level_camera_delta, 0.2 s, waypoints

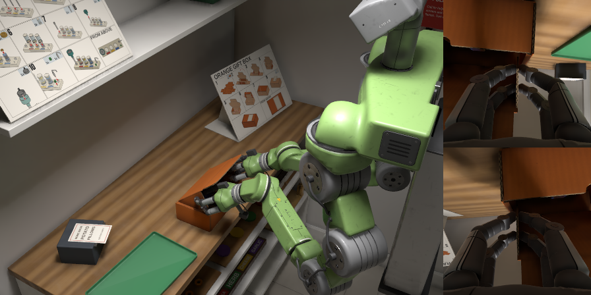R 31 994 1302, -72 54 43, -54 -5 -84, 0, tips 19 -6 146, 18 8 146, -18 8 146, -18 -6 147. L -63 994 1138, -73 55 41, -46 6 -89, 0, tips 19 8 146, 18 -7 146, -18 -7 146, -18 8 146. Base. Camera 1961, 0 57 82, 100 0 0

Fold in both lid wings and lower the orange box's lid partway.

R500501500500500500500t500509496i500487494m500489495r500513494 L500500500500500500501t500502500i500500500m500498500r500502500 B500500500
